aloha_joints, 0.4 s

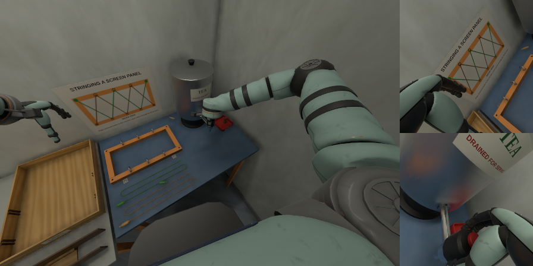R joints 87 53 -105 99 -153 78 -89, 534 -229 157, 0 -1 -100, 86 -51 0, 48, tips 12 9 105, 21 69 105, 5 69 105. L joints 57 83 -40 121 95 -90 81, 469 292 356, 0 0 -100, -100 0 0, 81, tips 13 10 103, 18 -89 104, 3 -90 105. Torso joints 324. Head -17 49. Camera 94 -22 667, 59 -20 -79, -30 -95 2
[1.000, 1.451, -0.692, 2.115, 1.658, -1.568, 1.405, 1.00, 0.013, 0.010, 0.103, 0.018, -0.089, 0.104, 0.003, -0.090, 0.105, 1.514, 0.929, -1.837, 1.735, -2.678, 1.369, -1.548, 0.60, 0.012, 0.009, 0.105, 0.021, 0.069, 0.105, 0.005, 0.069, 0.105, 0.324, -0.304, 0.854]

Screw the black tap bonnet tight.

[1.000, 1.450, -0.693, 2.114, 1.657, -1.567, 1.404, 1.00, 0.013, 0.010, 0.103, 0.018, -0.089, 0.104, 0.003, -0.090, 0.105, 1.495, 1.105, -1.886, 1.739, -2.450, 0.606, -2.094, 0.61, 0.012, 0.009, 0.105, 0.020, 0.070, 0.105, 0.005, 0.070, 0.105, 0.324, -0.304, 0.853]
